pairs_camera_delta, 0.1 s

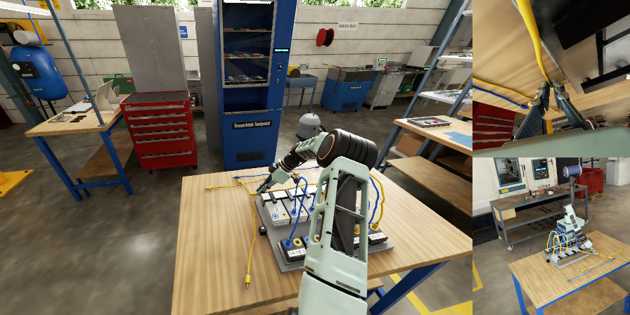R 119 166 894, -53 68 51, -9 55 -83, 11. Base. Head -12 33. Camera 670, 0 -83 -55

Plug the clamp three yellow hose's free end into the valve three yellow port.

position x=-4 y=+2 z=+1 | base forward=+0 left=+0 turn_left=+0.0
